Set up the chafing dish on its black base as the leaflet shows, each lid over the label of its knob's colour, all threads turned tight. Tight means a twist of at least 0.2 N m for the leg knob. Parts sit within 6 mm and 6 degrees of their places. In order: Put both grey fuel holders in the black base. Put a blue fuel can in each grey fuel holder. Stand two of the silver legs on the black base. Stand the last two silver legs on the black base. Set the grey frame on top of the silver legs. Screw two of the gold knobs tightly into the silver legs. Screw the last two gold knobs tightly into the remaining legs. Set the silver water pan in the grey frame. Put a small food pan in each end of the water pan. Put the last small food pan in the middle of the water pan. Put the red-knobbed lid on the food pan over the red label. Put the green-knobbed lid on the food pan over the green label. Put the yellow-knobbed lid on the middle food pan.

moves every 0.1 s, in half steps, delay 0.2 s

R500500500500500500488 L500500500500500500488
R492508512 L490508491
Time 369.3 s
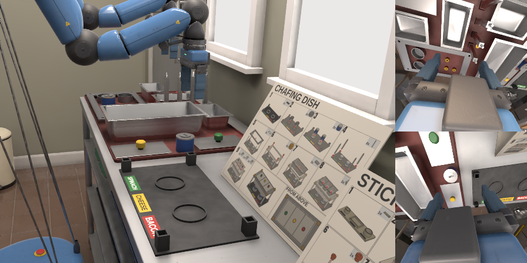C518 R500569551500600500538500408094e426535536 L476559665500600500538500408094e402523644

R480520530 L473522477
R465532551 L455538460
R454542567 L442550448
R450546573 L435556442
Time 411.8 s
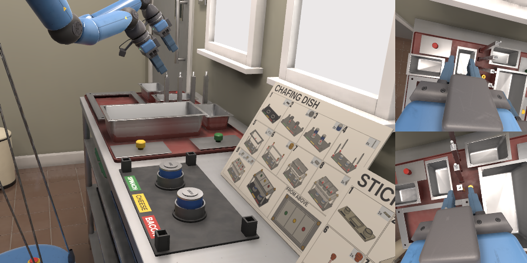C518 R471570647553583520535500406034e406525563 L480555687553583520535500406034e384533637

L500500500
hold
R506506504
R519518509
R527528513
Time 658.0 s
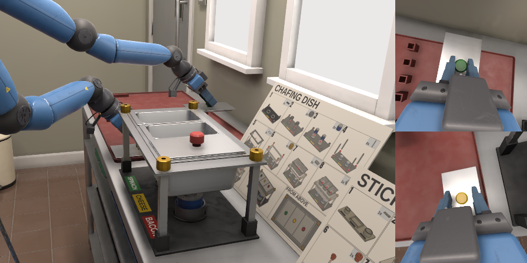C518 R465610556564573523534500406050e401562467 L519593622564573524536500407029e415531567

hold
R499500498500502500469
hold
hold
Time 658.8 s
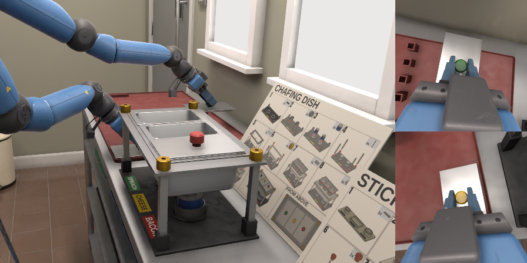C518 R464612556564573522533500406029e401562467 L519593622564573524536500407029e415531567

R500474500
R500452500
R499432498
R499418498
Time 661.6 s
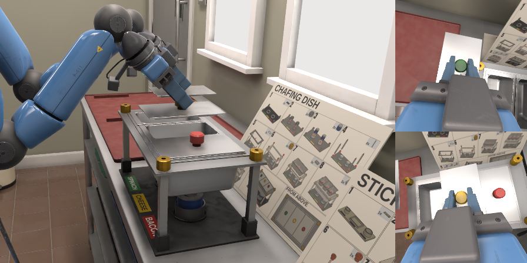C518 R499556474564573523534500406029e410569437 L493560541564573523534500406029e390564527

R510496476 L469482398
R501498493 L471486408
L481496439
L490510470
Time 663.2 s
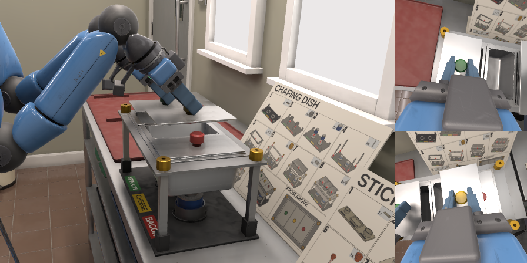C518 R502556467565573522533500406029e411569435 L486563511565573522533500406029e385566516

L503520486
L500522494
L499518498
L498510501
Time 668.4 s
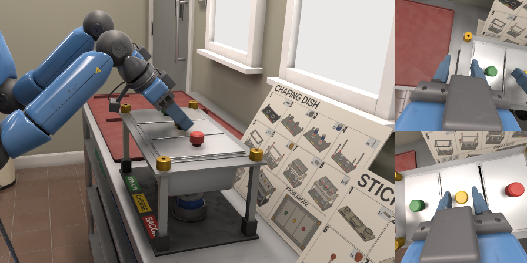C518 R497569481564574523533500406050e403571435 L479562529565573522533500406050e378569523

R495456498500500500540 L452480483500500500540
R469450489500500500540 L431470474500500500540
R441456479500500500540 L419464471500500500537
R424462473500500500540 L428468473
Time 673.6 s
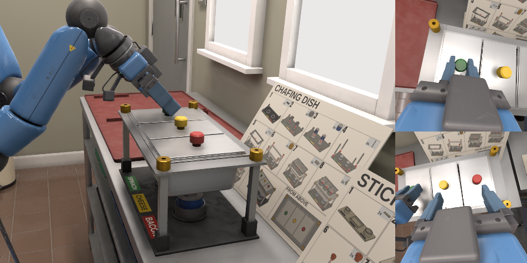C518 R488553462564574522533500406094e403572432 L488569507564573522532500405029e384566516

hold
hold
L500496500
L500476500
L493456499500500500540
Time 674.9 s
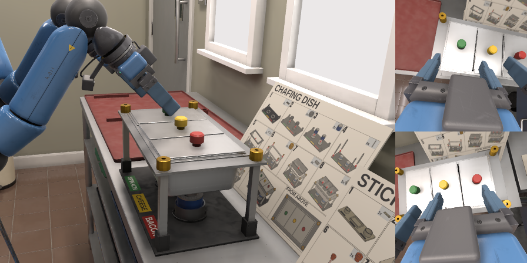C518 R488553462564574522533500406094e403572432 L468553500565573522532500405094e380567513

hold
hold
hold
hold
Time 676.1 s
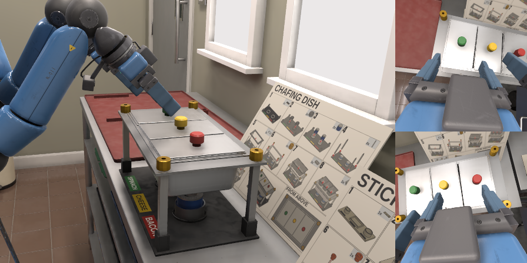C518 R488553462564574522533500406094e403572432 L466553500565573522532500405094e379567512

done
